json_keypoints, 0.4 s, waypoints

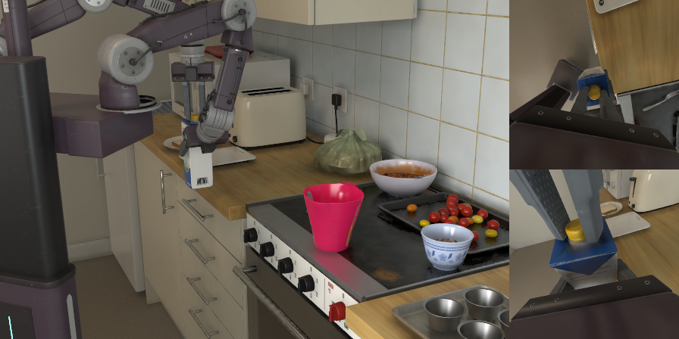R 392 -188 135, 61 58 -54, 68 -73 0, 67. L 379 -199 237, -1 0 -100, 31 -95 0, 26. Camera -1232 -1008 636, 89 35 -30, 36 -93 -2
{"right": {"points": [318.2, -256.8, 199.6, 362.1, -156.1, 134.7, 421.4, -219.3, 134.6]}, "left": {"points": [379.8, -198.7, 357.4, 385.9, -220.7, 237.4, 371.9, -176.9, 237.4]}}

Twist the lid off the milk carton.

{"right": {"points": [317.2, -256.8, 199.9, 365.2, -159.9, 135.2, 417.5, -216.4, 135.1]}, "left": {"points": [378.6, -198.4, 358.8, 387.4, -202.3, 238.8, 369.0, -194.1, 238.9]}}
